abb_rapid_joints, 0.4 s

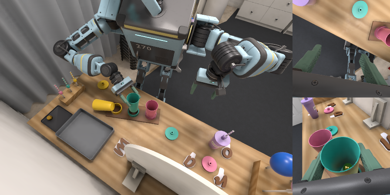R joints 84 47 -80 133 -148 37 -143, 427 -8 142, 43 79 -44, 88 -47 1, 64. L joints 135 65 -84 122 110 -106 60, 388 300 292, 0 1 -100, 0 -100 -1, 80. Torso joints 417. Base. Camera 814 147 814, -53 -12 -84, -28 96 4
T_ROB_R: MoveAbsJ [83.9,46.8,-80.1,133.0,-148.3,37.2,-142.7], vmax, fine, tool0;
T_ROB_R: g_MoveTo 63.7;
T_ROB_L: MoveAbsJ [135.5,64.7,-84.3,121.9,110.2,-105.6,60.2], vmax, fine, tool0;
T_ROB_L: g_MoveTo 79.8;
Set_torso [416.6];
Set_base [0.0,0.0,0.0];

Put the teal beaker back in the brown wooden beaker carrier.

T_ROB_R: MoveAbsJ [81.8,46.7,-80.8,130.8,-150.1,34.8,-143.7], vmax, fine, tool0;
T_ROB_R: g_MoveTo 58.9;
Set_base [0.1,0.0,0.0];
